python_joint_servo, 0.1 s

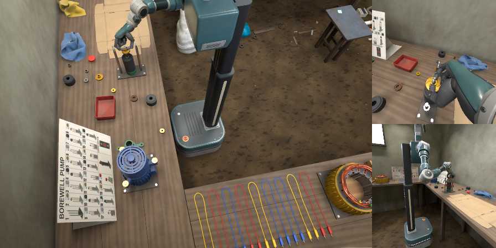R joints -15 39 2 133 43 -63 41, 404 -159 986, 4 50 -86, 100 -9 -1, 5, tips 20 33 106, 19 59 108, 7 45 62, -10 43 56, -22 42 51. Torso joints 814. Base. Camera 348 811 2036, -13 -41 -90, -97 24 3
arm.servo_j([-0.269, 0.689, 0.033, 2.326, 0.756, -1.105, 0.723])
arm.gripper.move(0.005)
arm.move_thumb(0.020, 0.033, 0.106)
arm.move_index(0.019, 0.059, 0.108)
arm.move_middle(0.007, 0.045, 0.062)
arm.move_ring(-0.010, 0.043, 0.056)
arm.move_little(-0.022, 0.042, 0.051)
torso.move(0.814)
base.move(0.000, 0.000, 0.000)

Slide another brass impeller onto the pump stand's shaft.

arm.servo_j([-0.299, 0.664, 0.009, 2.281, 0.726, -1.044, 0.684])
arm.gripper.move(0.000)
arm.move_thumb(0.020, 0.039, 0.103)
arm.move_index(0.020, 0.052, 0.104)
arm.move_little(-0.021, 0.042, 0.051)
